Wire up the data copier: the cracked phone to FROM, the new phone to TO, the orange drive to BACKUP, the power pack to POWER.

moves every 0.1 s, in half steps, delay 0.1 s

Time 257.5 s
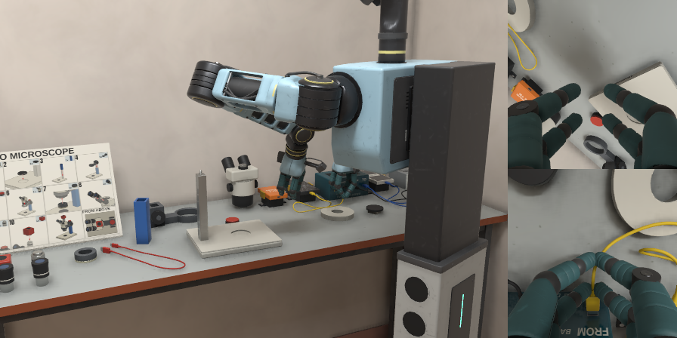C515 R576642703499600505408501462000t519498632i519508632m481508631r481492631e638585653 L525615627491591541464536414022t519519631i519480631m481481631r481519631e475532563

R495498510
R495496512
R495496514
R493498515
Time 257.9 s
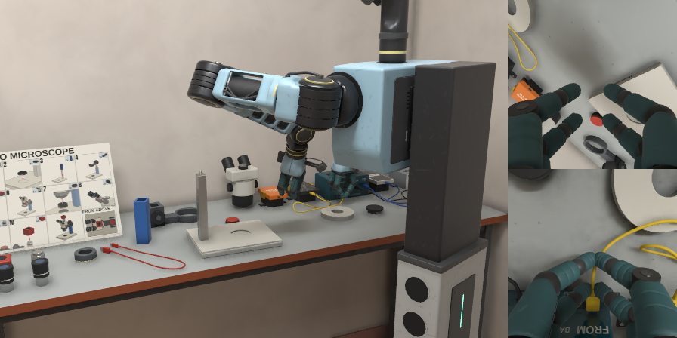C515 R576642704499600505408501462000t519498632i519508632m481508631r481492632e636585653 L525615627491591542464536414022t519519631i519480631m481481631r481519631e475532563

hold
hold
hold
hold
hold
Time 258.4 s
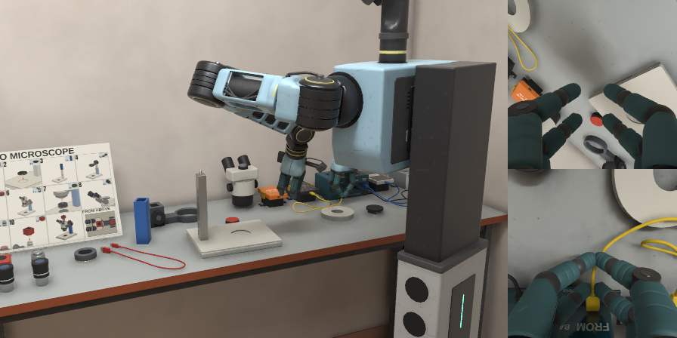C515 R576642705499600505408501462000t519498632i519508632m481508631r481492632e635585654 L525615627491591542464536414022t519519631i519480631m481481631r481519631e475532563

hold
hold
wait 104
R498498502
R500498500
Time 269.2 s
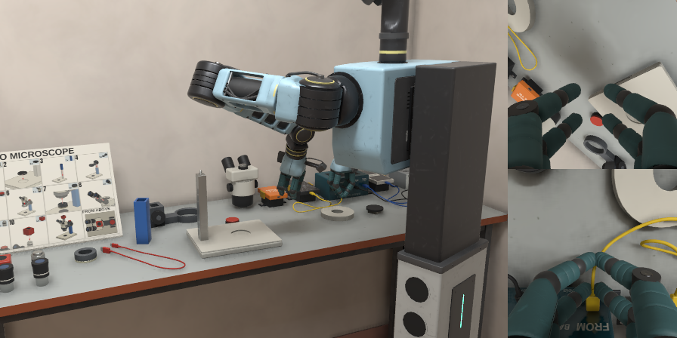C515 R576642705499600505408501462000t519498632i519508632m481508631r481492632e635585654 L525615627491591542464536414022t519519631i519480631m481481631r481519631e475532563

R500498498
R500498496
hold
R500498496
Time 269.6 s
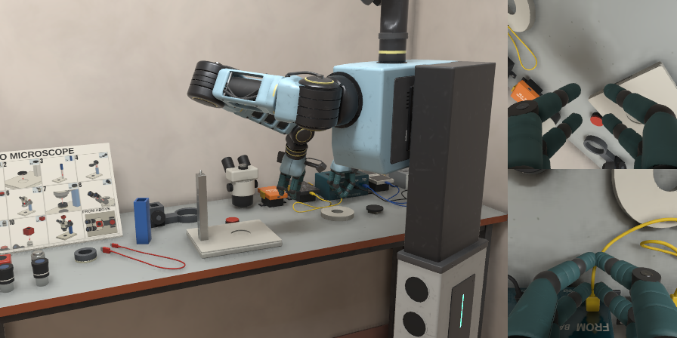C515 R576642705499600506408501462000t519498632i519508632m481508631r481492632e636585653 L525615627491591541464536414022t519519631i519480631m481481631r481519631e475532563

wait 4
R500498496
R502498494
hold
hold
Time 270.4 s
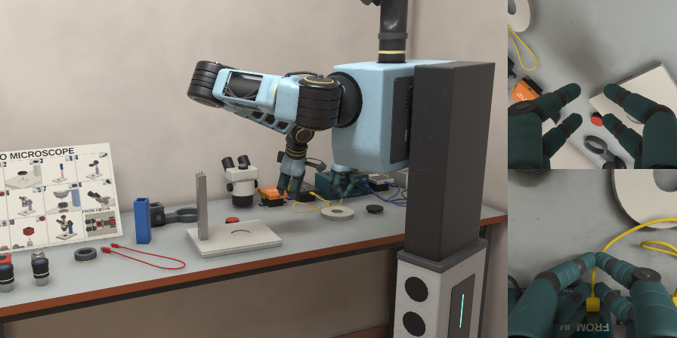C515 R576642704498600506408501462000t519498632i519508632m481508631r481492631e637585653 L525615627491591541464536414022t519519631i519480631m481481631r481519631e475532563

hold
hold
R500498494
hold
hold
hold
hold
R500498496
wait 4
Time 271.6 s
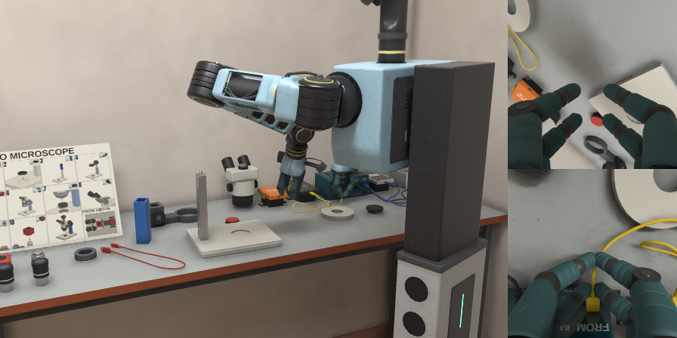C515 R576642704499600506408501462000t519498632i519508632m481508631r481492631e637585653 L525615627491591541464536414022t519519631i519480631m481481631r481519631e475532563

R500498496
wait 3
Rt500511494i500482491r500516492 L479486488498504504500
R500496496t500503496i500490494m500492495r500508495 L456472478493508507500
R500482494t500492499i500502498m500503499r500497499 L427452466491514513500
R503466490502500500500t500486500i500509499m500508500r500491500 L409440459489518517500
